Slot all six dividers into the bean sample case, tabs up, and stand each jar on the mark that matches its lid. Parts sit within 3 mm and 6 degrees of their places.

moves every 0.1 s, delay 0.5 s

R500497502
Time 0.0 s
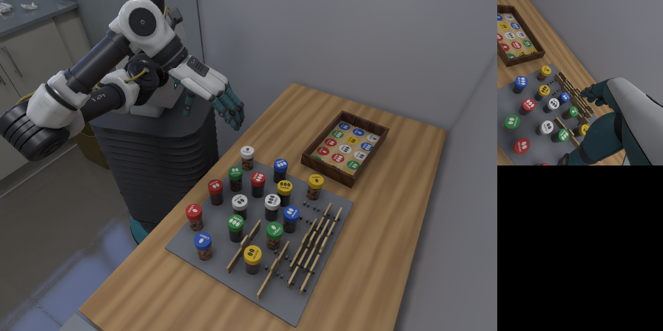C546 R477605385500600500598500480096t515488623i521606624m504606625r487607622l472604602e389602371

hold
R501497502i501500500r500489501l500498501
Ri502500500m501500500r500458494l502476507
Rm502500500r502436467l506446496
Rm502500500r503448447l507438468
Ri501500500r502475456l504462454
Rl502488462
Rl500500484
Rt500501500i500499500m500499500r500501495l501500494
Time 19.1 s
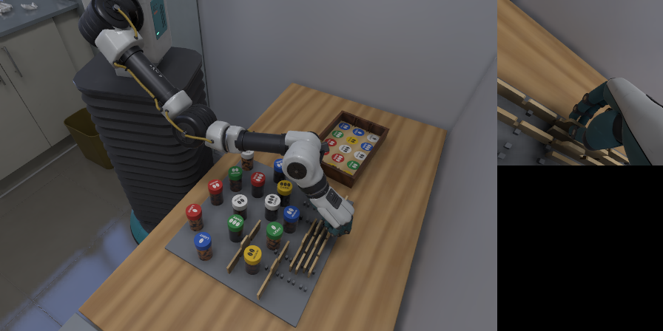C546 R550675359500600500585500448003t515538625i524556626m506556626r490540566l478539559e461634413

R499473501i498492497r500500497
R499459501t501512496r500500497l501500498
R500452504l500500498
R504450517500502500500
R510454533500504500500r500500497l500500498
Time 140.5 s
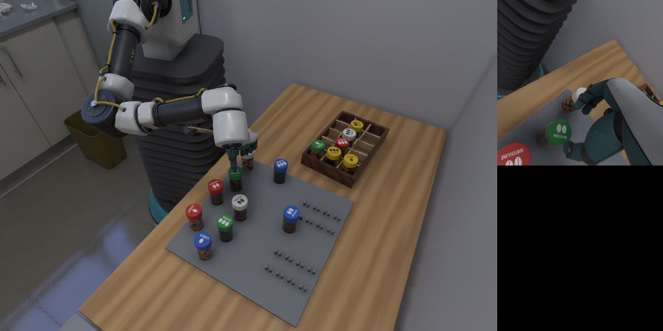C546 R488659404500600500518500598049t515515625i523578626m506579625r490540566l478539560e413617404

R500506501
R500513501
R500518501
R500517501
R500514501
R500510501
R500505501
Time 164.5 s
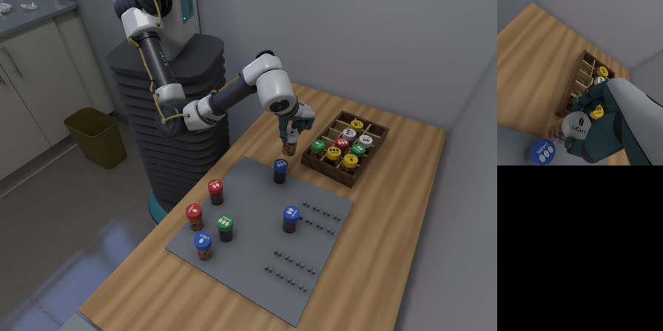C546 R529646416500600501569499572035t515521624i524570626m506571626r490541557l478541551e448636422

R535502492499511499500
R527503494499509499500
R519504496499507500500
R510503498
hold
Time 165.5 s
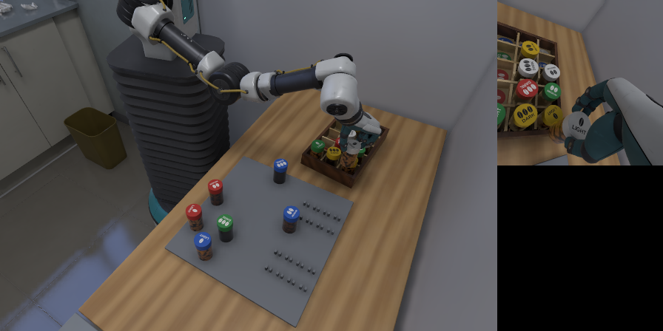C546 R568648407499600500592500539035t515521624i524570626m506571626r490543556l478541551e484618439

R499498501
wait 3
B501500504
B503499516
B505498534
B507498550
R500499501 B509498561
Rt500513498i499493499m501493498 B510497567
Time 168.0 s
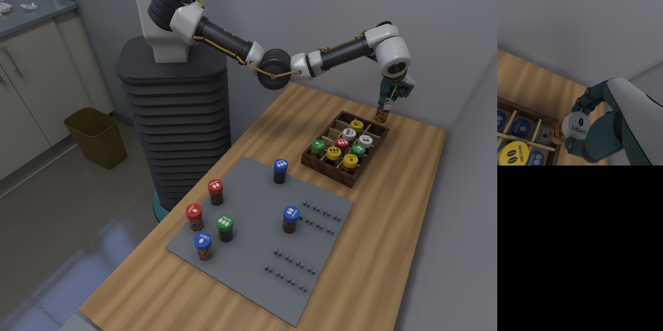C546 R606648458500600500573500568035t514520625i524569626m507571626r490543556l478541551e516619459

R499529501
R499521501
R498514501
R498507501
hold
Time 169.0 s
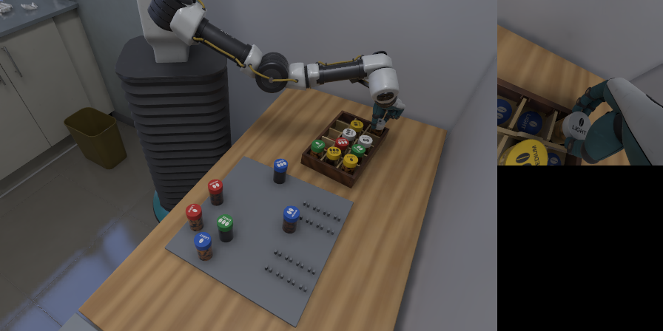C546 R607670459500600500573500568035t515520624i523569626m506571625r490543556l478541551e514623461

R498487501t500495500i499505500m500505500
R497477499t500494500i500510500m500507500r500498504l500499501
R490470490500498500500t500498500i501507500l501498505
R480472479500496500500m500503500r500498507l500499504
R469480465500494500500i500500499r500500504l500499503
R461488457500493500500r500500502l500500502
R456495450500493500500r500500502
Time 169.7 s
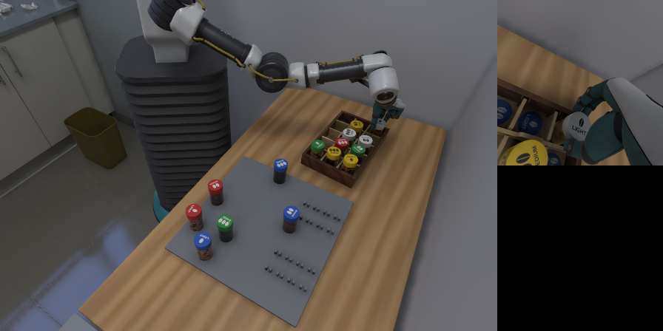C546 R606669459500600500573500568041t515517625i523572626m506574626r490543556l478541551e514623461

R454497448500492500500l501500502
R453498447500492501500r500500502
R453498448500492501500r500500502l500500502
R453498447500492501500l500500502
R454498448501492500500r500499501
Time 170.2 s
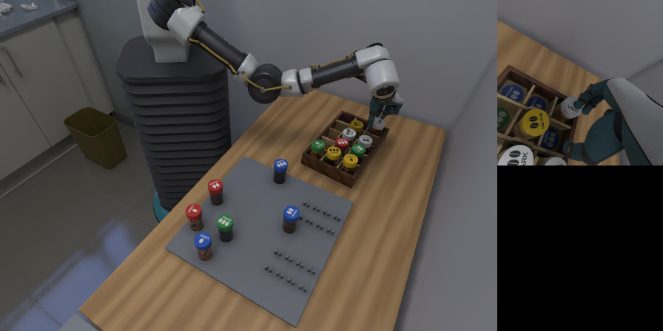C546 R596658447501600500568500573049t515515625i524578625m506579626r490541562l478539556e507627450

R457498451501493500500r500499501
R461499456500494500500
R465499461500494501500
R468499465500495501500
R473499470500496500500
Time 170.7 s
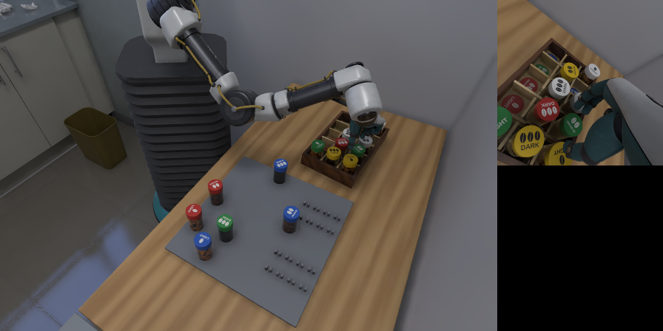C546 R574658422500600499558500581049t515515625i523578625m506579626r490541565l478539559e489629425

R477501475500496500500
R482502481
R486503487500498501500
R492502493
R496500498500499500500
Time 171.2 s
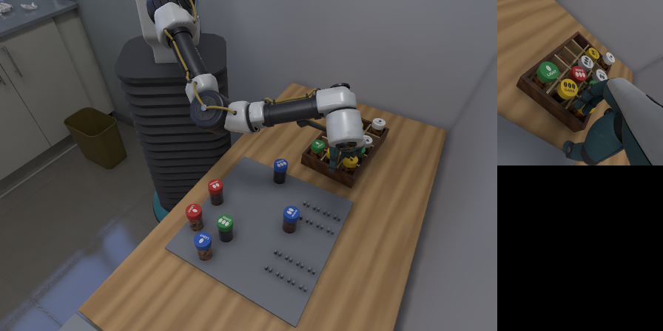C546 R556658401500600500549500587049t515515625i523578625m506579626r490540566l478539559e474619408

hold
hold
hold
B498501496
B494502485
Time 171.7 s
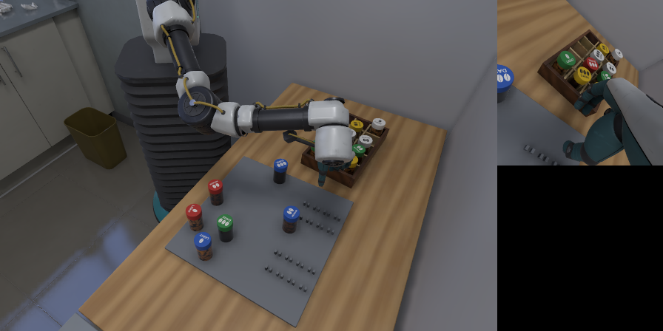C546 R548660391500600500546500589049t515515625i523578625m506579626r490540566l478539559e469615404

B488505470
B482508454
B477510441
B473511432
B471512427
B472512429
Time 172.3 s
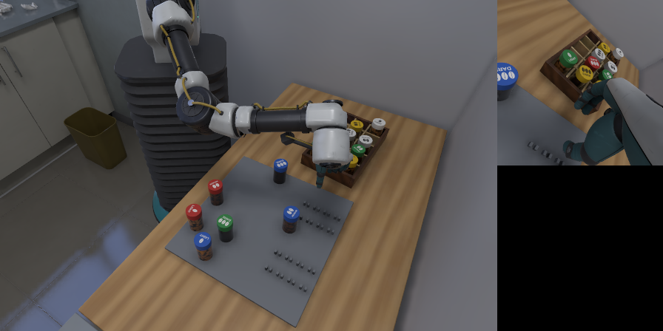C546 R546660390500600500547500588049t515515625i523578625m506579626r490540566l478539559e466615403

B474512433
B477511441
B481508451
B487505467
B493503482
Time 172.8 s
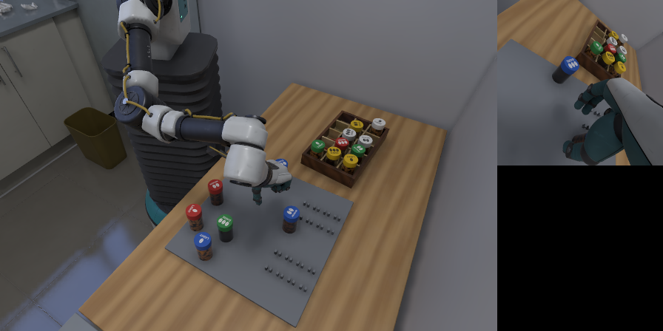C546 R502660374500600500564500577049t515515625i523578625m506579626r490540566l478539559e428614404

hold
hold
hold
hold
hold
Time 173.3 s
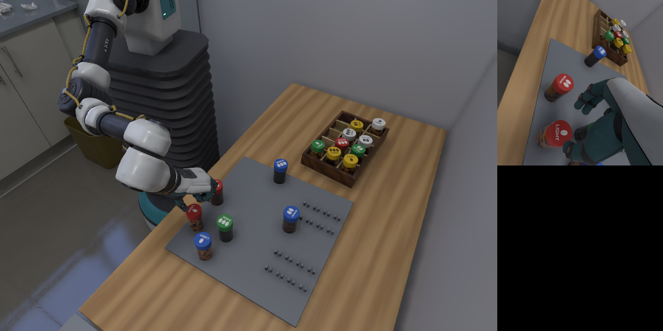C546 R461660369501600500578500562049t515515625i523578625m506579626r490540566l478539559e395615413

R499505503
R501513503
R502518503
R501517502
R500514501
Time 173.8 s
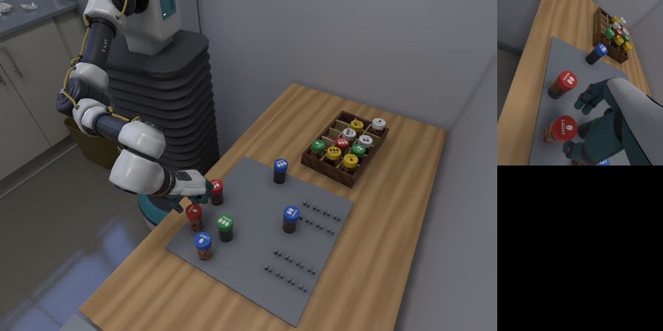C546 R460660368500600500579500562049t515515625i523578625m506579626r490540566l478539559e394615413

R499510502
R499504502
hold
hold
R500498501
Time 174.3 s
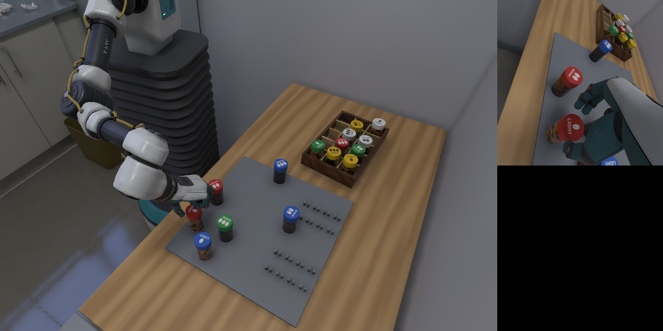C546 R460666369500600500579500562049t515515625i523578625m506579626r490540566l478539559e396618415

hold
hold
R499499502t500505500i500496501m500494500
hold
Rt500505500i500495501m500494500
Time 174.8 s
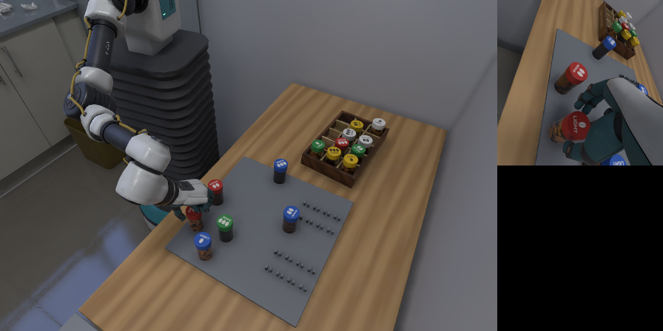C546 R460670369500600500579500562049t515515625i523578625m506579626r490540566l478539559e396619415

Rt500505500i500494500m500494500
Ri500493500m500494500
Rt500499500i500493500m500499500
Rt500504499i500498499m500498499
Rt500509498i500497499m500497498r500500498l500500499
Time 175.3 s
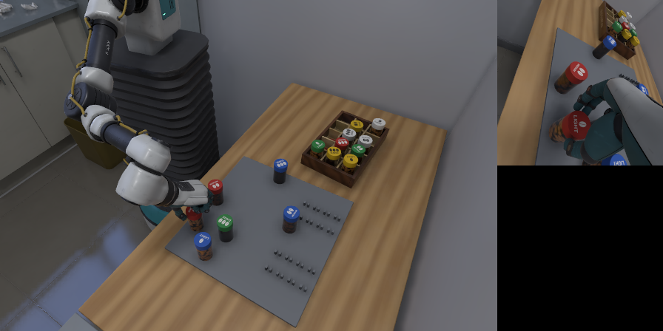C546 R460670369500600500579500562041t515519625i523575626m506574626r490540566l478539559e397619415

Rt501514498i500497499m500495498r500500497l501500497
R500496502t501510498
R500487502i499496499r500500497
R500475502i499495499r500500497l500500498
R502463503499501500500l500500498
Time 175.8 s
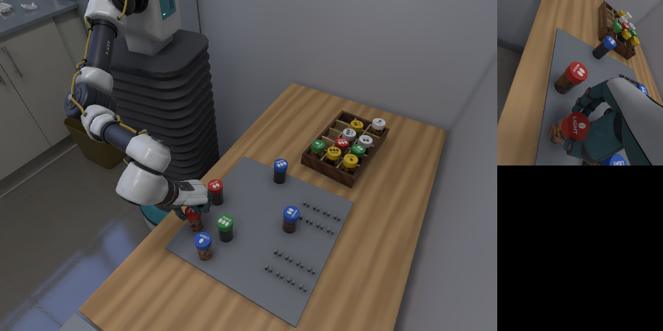C546 R460670369500600500579500562037t515519625i524570626m506571626r490540566l478539559e397619415

R506455507500503500500r500500497l500501498
R518454517500504500500t501510499r500500497l501501498
R531458527500505500500t501511498m500494498l500501498
R545470536500505499500t501512498i499494498r500501498l500501498
R552483540500505500500l500501498
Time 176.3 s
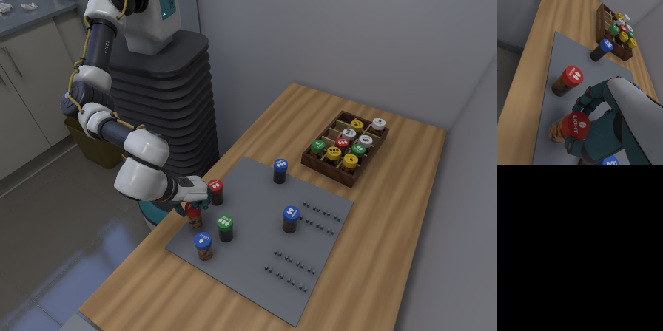C546 R461665369500600500579500562035t515520624i524570626m506571625r490540561l479539556e396618415

R557492543500505500500r499501499
R557496544500506500500r499501499l500501499
R557498545500506499500
R556498544500505499500
R556498544500505499500r500501499
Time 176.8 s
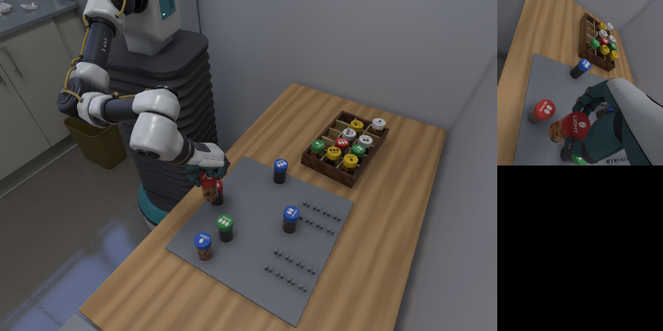C546 R474647379500600500583500556035t515521624i524570625m506571625r491540558l479541553e395614413

R556498544500505500500
R556498544500506500500
R556498544499506500500
R556498544499505500500
R554498543499505500500
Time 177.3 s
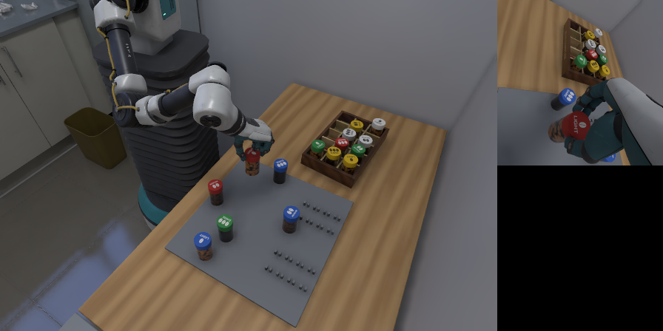C546 R502646400500600500588500548035t515521624i524570625m506571625r490541557l478542551e420630425

R551498541500505499500
R547498538500505499500
R541498533499504499500
R537499530499504500500
R532500526
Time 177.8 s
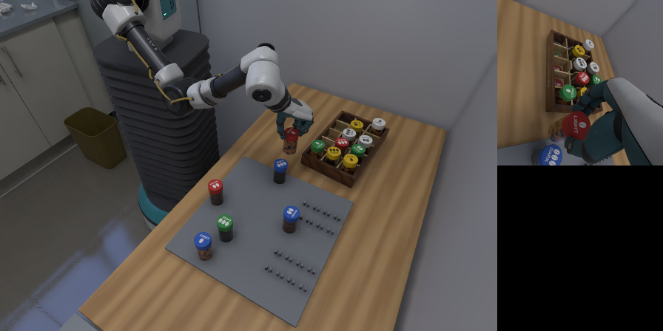C546 R530646420500600500592500540035t515521624i524570625m506571625r490542556l478542551e449633446

R526500521500503499500
R520501516
R515503513500502499500
R508502508
R503500504
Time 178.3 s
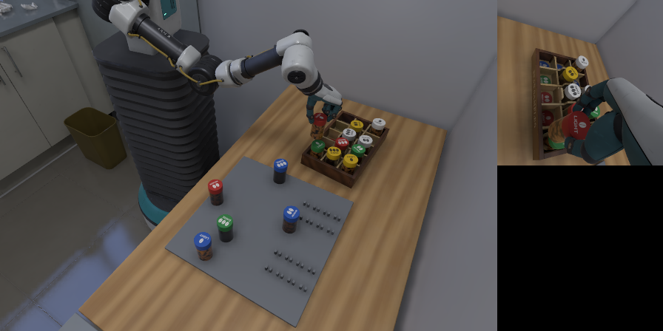C546 R551646437500600500594500533035t515521624i524570625m506571625r490542556l478542551e465626463

hold
hold
hold
R499510502498500501500
R500522502
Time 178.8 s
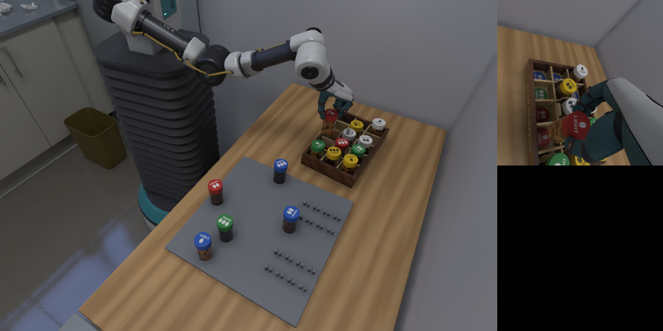C546 R560648443500600500595500531035t515521624i524570625m506571625r490542556l478542551e470621469

R500533502498500501500
R500535501
R499533501
R499528502
R499521501
R499515501
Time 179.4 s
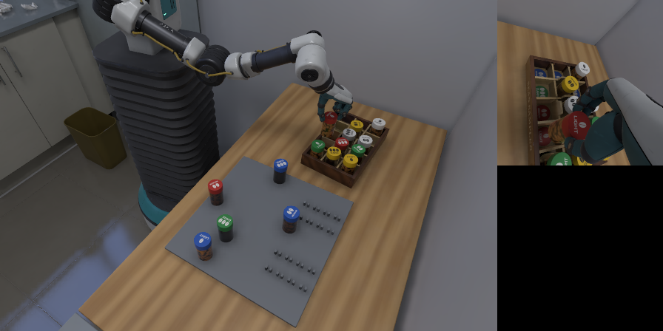C546 R560652443500600499595501531035t515521624i524570625m506571625r490542556l478542551e470622470

R499507501
hold
hold
Rt501510498i500496499m500496499r500501500
R500497501t500503500i500499500m500499500
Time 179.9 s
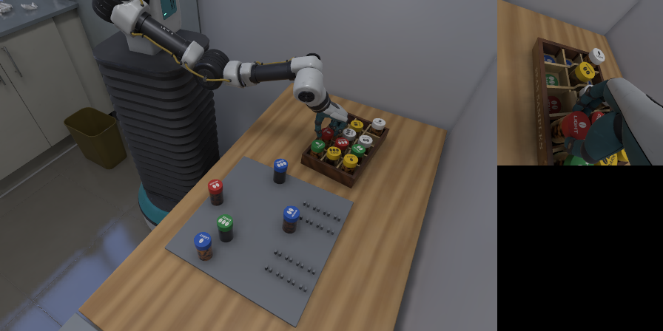C546 R560667443499600498595501531035t515521624i524570625m506571625r490542556l478542551e468626470

Rt500499500i500501500m500501500r500499500
R500495501t500497500i500503500m500503500r500499500
R499487502t500495500i500505500m500505500
R497476500t500495500i500506500m500507500r500500503l501498502
R487471495500497500500t500497500m500505500r500499504l500499503
R475472487500495500500r500499507l501498505
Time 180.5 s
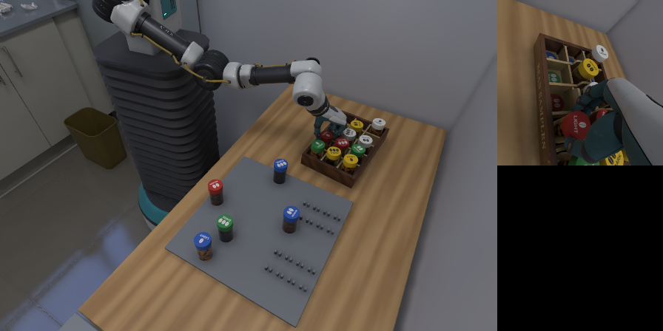C546 R560670443499600498595501531035t515520624i524571625m506571625r490543556l478542551e468626470

R461481477500493500500i500501500l500499503
R451489471501492500500t500501500r500500504
R444496467501491501500r500500502l500500502
R440497465501490501500r500500502
R439498465500490501500
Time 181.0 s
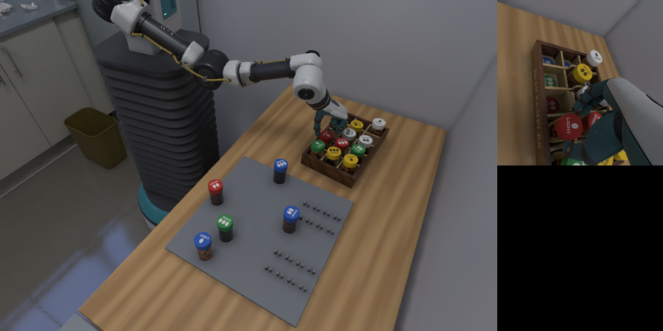C546 R559663442500600498595501532048t515515624i524577625m506578625r490541559l479541553e468626470

R439499464500489500500l500500502
R439499465501490500500r500500501
R439499465501490500500
R440499465501490501500l501499501
R442499465501490501500
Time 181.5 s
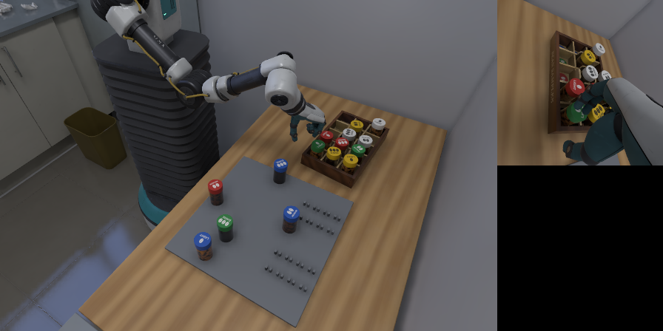C546 R536658428500600498590501544048t515515624i524578625m506579625r490540565l478540557e454636457

R446498468501491500500
R449499471501492500500
R455499474501493500500
R460500477500494501500
R467500481500495500500
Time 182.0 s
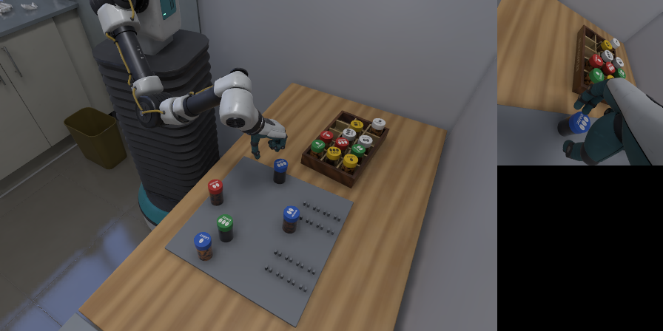C546 R507658411500600498581501559048t515516624i524578625m506579625r490540566l478539559e427638435

R471502484500495500500
R478503488500496500500
R484504492500497501500
R490502496
hold
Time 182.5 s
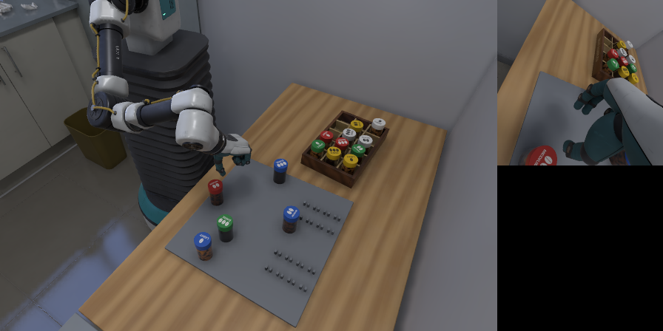C546 R483658396501600500573500569048t515516624i524578625m506579625r490540566l479539560e404628421

R499499501
hold
hold
R500506501
R500513501
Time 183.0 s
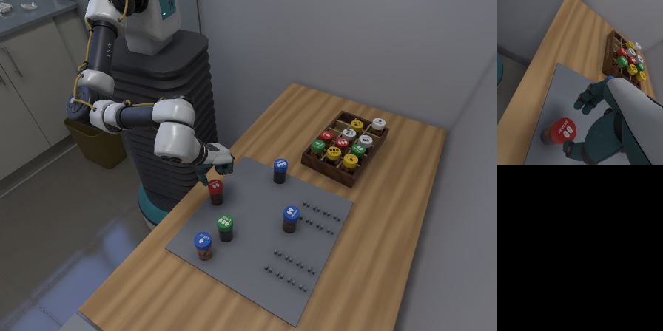C546 R473660391500600500568500573048t515516624i524578625m506579625r490540566l479539560e396622417

R500518501
R500516501
R500513501
R499509502
R499505501
hold
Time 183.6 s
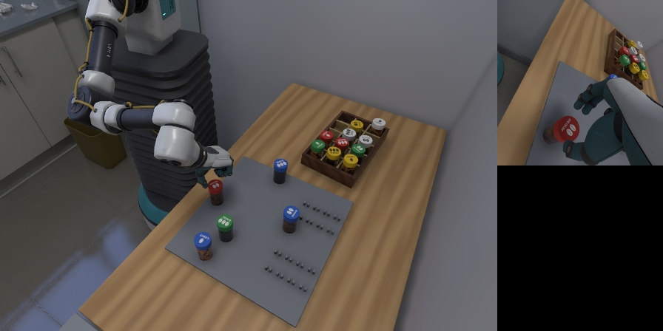C546 R473663390500600500568500573048t515516624i524578625m506579625r490540566l479539560e396624418

hold
hold
Rt500505500i500495500m500495500
R500499502
Rt500505500m500495500
